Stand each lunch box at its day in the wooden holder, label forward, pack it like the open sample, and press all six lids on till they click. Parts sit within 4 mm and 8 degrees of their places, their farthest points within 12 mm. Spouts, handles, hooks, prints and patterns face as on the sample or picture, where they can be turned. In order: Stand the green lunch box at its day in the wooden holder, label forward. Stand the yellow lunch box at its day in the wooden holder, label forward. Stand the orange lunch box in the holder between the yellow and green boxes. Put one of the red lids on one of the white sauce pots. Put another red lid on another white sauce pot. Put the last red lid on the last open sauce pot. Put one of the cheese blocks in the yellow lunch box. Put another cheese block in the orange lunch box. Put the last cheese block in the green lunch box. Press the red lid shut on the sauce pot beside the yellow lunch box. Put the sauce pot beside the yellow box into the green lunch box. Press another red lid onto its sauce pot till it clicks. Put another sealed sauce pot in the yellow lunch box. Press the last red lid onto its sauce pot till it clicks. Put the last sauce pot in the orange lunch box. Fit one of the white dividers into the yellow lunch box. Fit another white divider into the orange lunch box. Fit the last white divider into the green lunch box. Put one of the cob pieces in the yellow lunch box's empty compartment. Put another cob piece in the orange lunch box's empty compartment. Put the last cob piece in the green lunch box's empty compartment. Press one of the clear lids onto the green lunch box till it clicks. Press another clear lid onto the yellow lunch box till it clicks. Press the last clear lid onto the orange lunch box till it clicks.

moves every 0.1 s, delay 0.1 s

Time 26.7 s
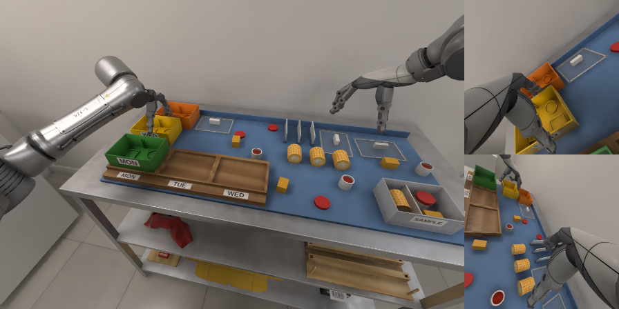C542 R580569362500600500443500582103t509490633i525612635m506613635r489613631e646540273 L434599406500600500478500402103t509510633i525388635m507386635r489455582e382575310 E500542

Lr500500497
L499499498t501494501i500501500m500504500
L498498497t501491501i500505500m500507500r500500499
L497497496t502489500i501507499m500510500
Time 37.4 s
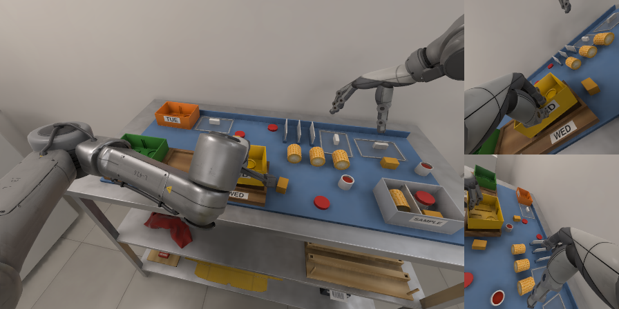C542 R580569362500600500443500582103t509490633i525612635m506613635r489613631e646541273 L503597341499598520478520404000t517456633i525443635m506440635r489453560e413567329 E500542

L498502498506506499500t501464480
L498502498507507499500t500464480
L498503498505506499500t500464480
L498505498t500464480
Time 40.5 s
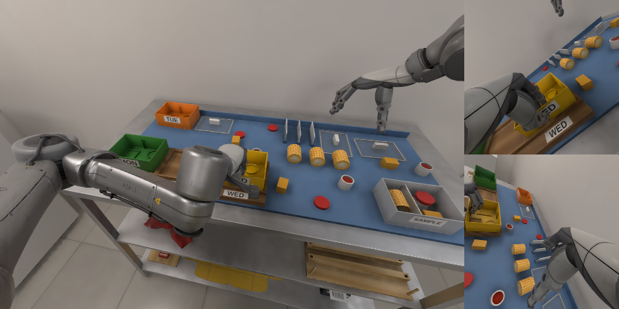C542 R580569362500600500443500582103t509490633i525612635m506613635r489613631e646541273 L503603341507597522470523407013t516464633i525435635m506433635r489455563e405572325 E500542

Lt500500501r500501506
Li501500500m500501500r500501505
hold
Lr500501502
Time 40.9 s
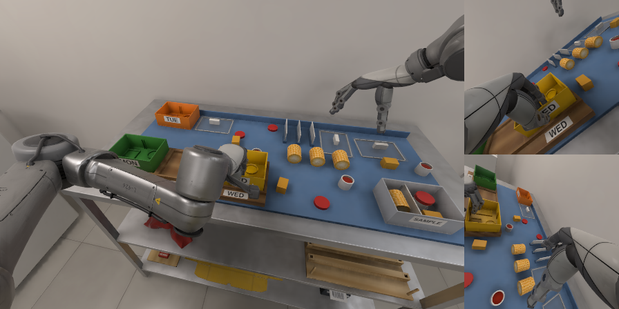C542 R580569362500600500443500582103t509490633i525612635m506613635r489613631e646541273 L503603341507597522470523407015t516465634i526434636m507433636r489456570e405572325 E500542

hold
L499496499
L499491499
L499487499
L499484499
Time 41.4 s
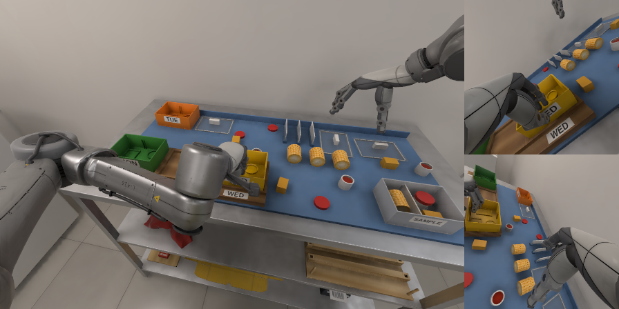C542 R580569362500600500443500582103t509490633i525612635m506613635r489613631e646541273 L503600341507597522470523408015t516465634i526434636m507434636r489457571e405571325 E500542

L499487499
L499493499
hold
hold
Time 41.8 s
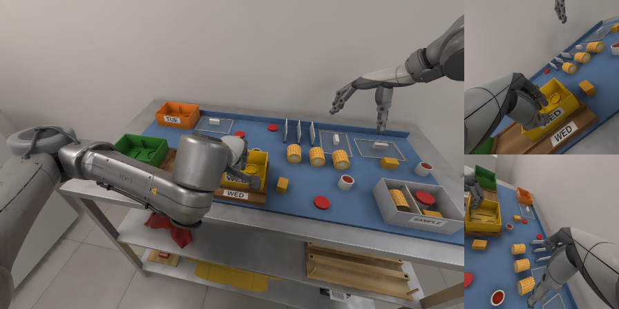C542 R580569362500600500443500582103t509490633i525612635m506613635r489613631e646541273 L503596341507597522470523407015t516465634i526434636m507434636r489457571e406568326 E500542

hold
Lt500503501i500496501m500499500
Lt497519502i501476500m501486501r499499506
Lt493546497i501448492m501460497r498490529
Lt491560486i499440482m500443488r497451548
Lt493553478i498453478m499446479r497413532
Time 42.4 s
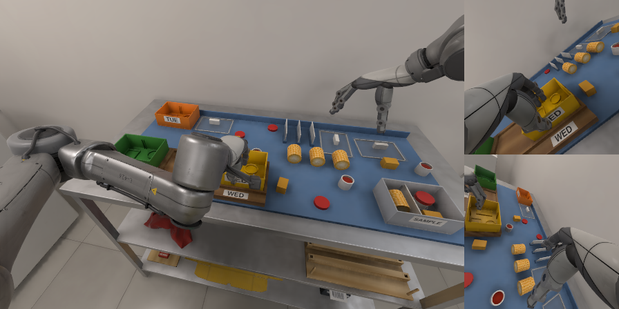C542 R580569362500600500443500582103t509490633i525612635m506613635r489613631e646541273 L503596341507597522470523407059t512486636i527406635m508415636r489456583e406568326 E500542

Li498475483m499468483r501416504
Lt498517488m499483487r503452488
Lr502482490
Lm500496497r501494496
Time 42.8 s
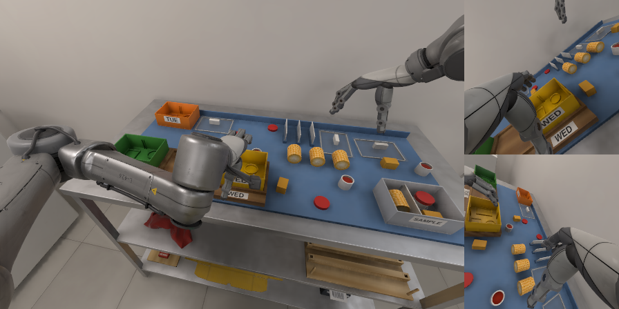C542 R580569362500600500443500582103t509490633i525612635m506613635r489613631e646541273 L503596341507597522470523407103t506533621i525359613m507361615r488362612e406568326 E500542

Lt500500499m500499500r500499500
L498494502t500495503i500504504m500504504r500505505
L495487506t501493507i500507507m500507507r500509508
L488486516499499500500t501490509i500510509m500510509r500510509
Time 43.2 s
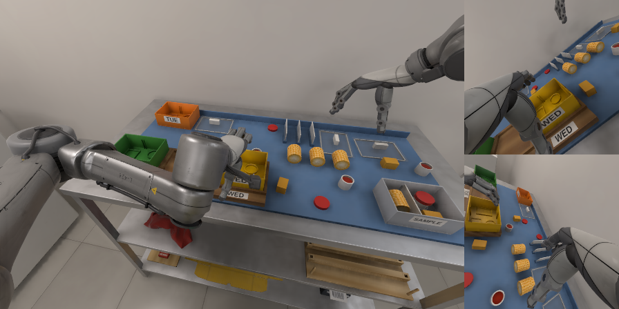C542 R580569362500600500443500582103t509490633i525612635m506613635r489613631e646541273 L503595342507597522470523407103t506537616i525359613m506359614r488359611e405567326 E500542

L479491529498499501500t501489507i500511509m500510509r500510509e474487491
L473496540497499501500t500495503i500511509m500511509r500505504e471487488
L470498545497499500500i500504504m500505504r500506504e471490486
L469499546497499500500i500504503m500504503r500504503e476491487
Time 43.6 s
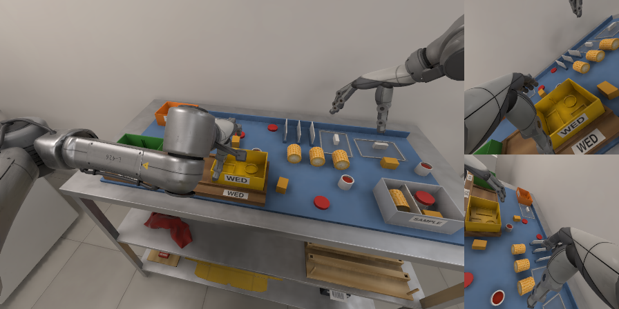C542 R580569362500600500443500582103t509490633i525612635m506613635r489613631e646541273 L495591354506598519471520406103t507525625i525372625m506371625r489371622e396561323 E500542

L469498546498499500500
L469499547498499501500
L469499547498498501500t500499500
L469499547498498501500t500497500
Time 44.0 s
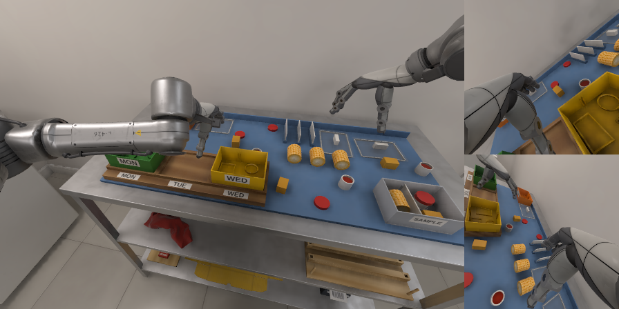C542 R580569362500600500443500582103t509490633i525612635m506613635r489613631e646541273 L483591374504599514471515405103t507524627i525376628m506375628r489375624e387557318 E500542

L469498547498499500500t500494503i500504502m500503501
L469498547498499500500t500499500i500501500m500501500e501493501
L469499546498499501500t500500499i500499500e505492504
L470499546498499501500t500501499i500498499m500499500e509494506
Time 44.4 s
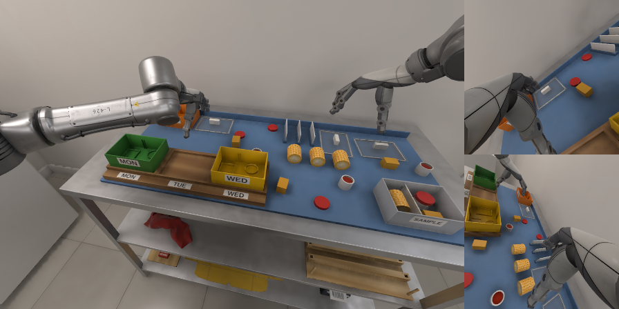C542 R580570362500600500443500582103t509490633i525612635m506613635r489613631e646541273 L469591395503600509473510404103t507521628i525378629m506377629r489375624e386555317 E500542

L470499547498498501500m500499500e514496509
L470499547498498501500e519496512
L470499547498499501500e524497514
L470499546498499501500e530496517
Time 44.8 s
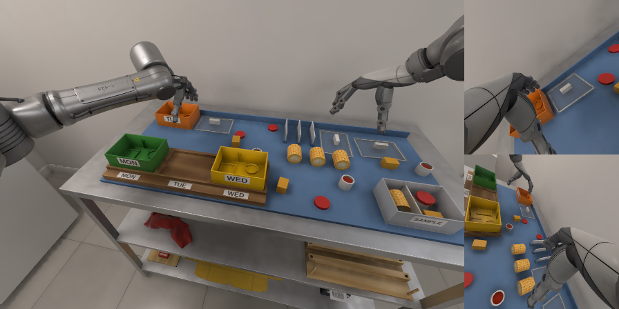C542 R580569362500600500443500582103t509490633i525612635m506613635r489613631e646540273 L457591415502600504475505403103t507522627i525376628m506376629r489375624e391551321 E500542

L471501544498498502500e537495519
L476506537498498502500
L483516526
L490520514
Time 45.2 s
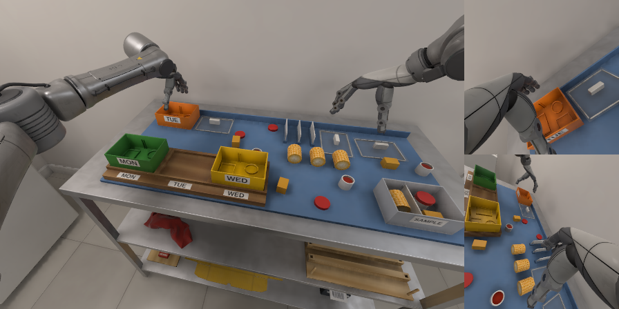C542 R580569362500600500443500582103t509490633i525612635m506613635r489613631e646540273 L444592434501600499476500403103t507522627i525376628m506376629r489375624e405549327 E500542

L495519505
L499512500
hold
L500500498
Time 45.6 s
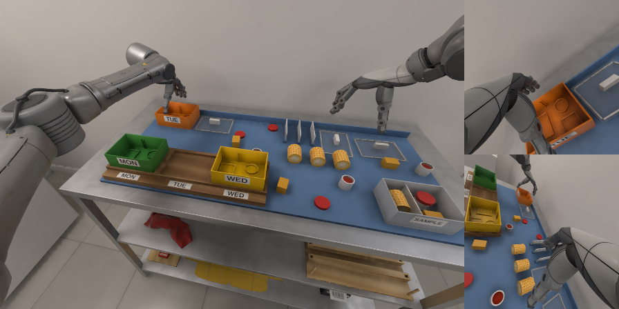C542 R580569362500600500443500582103t509490633i525612635m506613635r489613631e646540273 L442600438500600500477500403103t507522627i525376628m506376629r489375624e410553329 E500542

hold
hold
hold
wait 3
L501507497500501500500
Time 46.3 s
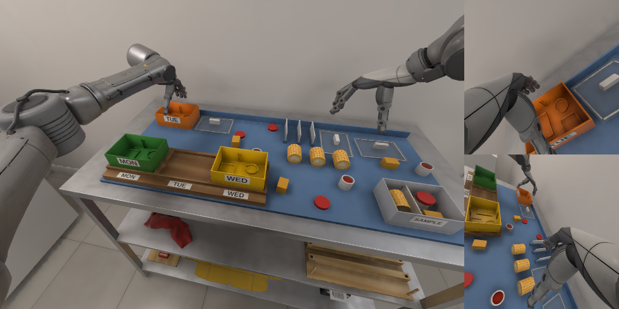C542 R580569362500600500443500582103t509490633i525612635m506613635r489613631e646540273 L442600439500600500477500403103t507522627i525376628m506376629r489375624e409553329 E500542

L503513497
L502516498500501499500
L500514498
L500510498
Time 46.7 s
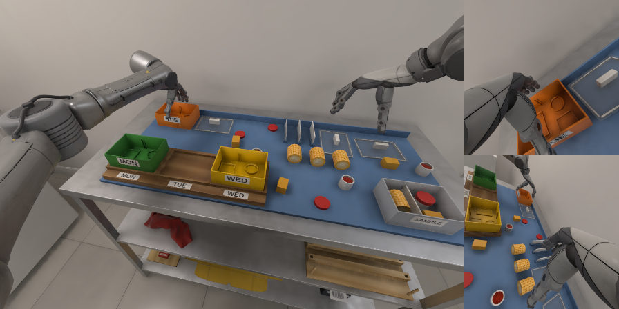C542 R580569362500600500443500582103t509490633i525612635m506613635r489613631e646540273 L443605438501600500475500403103t507522627i525376628m506376629r489375624e410556329 E500542

L500506498
L499503498
hold
hold
